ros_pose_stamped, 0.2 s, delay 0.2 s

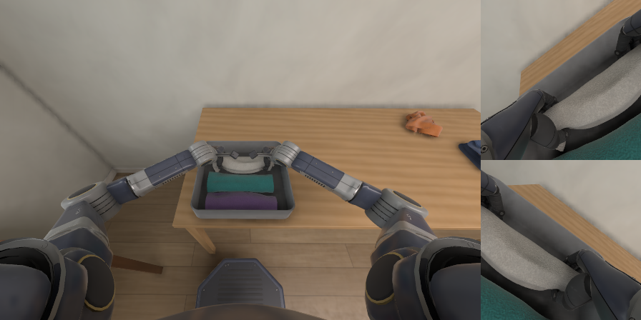R 549 -112 829, -1 9 -100, 100 3 0, 30, tips 15 27 124, 21 70 125, 4 72 125, -13 66 121, -28 68 110. L 551 84 830, -1 -9 -100, -100 6 0, 25, tips 16 -28 124, 21 -68 126, 4 -67 125, -12 -62 122, -28 -63 109. Base. Head 0 52. Camera 110 0 1424, 62 0 -79, 0 -100 0
right_pose: {position: {x: 0.5490, y: -0.1118, z: 0.8293}, orientation: {x: -0.694, y: -0.718, z: -0.030, w: 0.034}}
right_gripper: {position: 0.0297}
right_thumb: {thumb_x: 0.0152, thumb_y: 0.0267, thumb_z: 0.1241}
right_index: {index_x: 0.0211, index_y: 0.0704, index_z: 0.1250}
right_middle: {middle_x: 0.0043, middle_y: 0.0724, middle_z: 0.1246}
right_ring: {ring_x: -0.0126, ring_y: 0.0664, ring_z: 0.1214}
right_little: {little_x: -0.0279, little_y: 0.0680, little_z: 0.1096}
left_pose: {position: {x: 0.5505, y: 0.0836, z: 0.8302}, orientation: {x: 0.683, y: -0.729, z: 0.030, w: 0.032}}
left_gripper: {position: 0.0245}
left_thumb: {thumb_x: 0.0156, thumb_y: -0.0283, thumb_z: 0.1242}
left_index: {index_x: 0.0213, index_y: -0.0683, index_z: 0.1257}
left_middle: {middle_x: 0.0041, middle_y: -0.0674, middle_z: 0.1251}
left_ring: {ring_x: -0.0125, ring_y: -0.0624, ring_z: 0.1221}
left_little: {little_x: -0.0276, little_y: -0.0634, little_z: 0.1095}
base: {forward: 0.0000, left: 0.0000, turn_left: 0.000}
head: {pan: -0.002, tilt: 0.902}

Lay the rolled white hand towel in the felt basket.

right_pose: {position: {x: 0.5490, y: -0.1108, z: 0.8266}, orientation: {x: -0.694, y: -0.718, z: -0.031, w: 0.033}}
right_gripper: {position: 0.0288}
right_thumb: {thumb_x: 0.0150, thumb_y: 0.0279, thumb_z: 0.1238}
right_index: {index_x: 0.0211, index_y: 0.0699, index_z: 0.1253}
right_middle: {middle_x: 0.0043, middle_y: 0.0723, middle_z: 0.1247}
right_ring: {ring_x: -0.0126, ring_y: 0.0661, ring_z: 0.1213}
right_little: {little_x: -0.0278, little_y: 0.0685, little_z: 0.1096}
left_pose: {position: {x: 0.5513, y: 0.0846, z: 0.8265}, orientation: {x: 0.684, y: -0.729, z: 0.030, w: 0.032}}
left_gripper: {position: 0.0222}
left_thumb: {thumb_x: 0.0154, thumb_y: -0.0300, thumb_z: 0.1238}
left_index: {index_x: 0.0213, index_y: -0.0673, index_z: 0.1255}
left_middle: {middle_x: 0.0040, middle_y: -0.0672, middle_z: 0.1257}
left_ring: {ring_x: -0.0125, ring_y: -0.0621, ring_z: 0.1221}
left_little: {little_x: -0.0275, little_y: -0.0633, little_z: 0.1095}
base: {forward: 0.0000, left: -0.0001, turn_left: 0.000}
head: {pan: 0.000, tilt: 0.902}
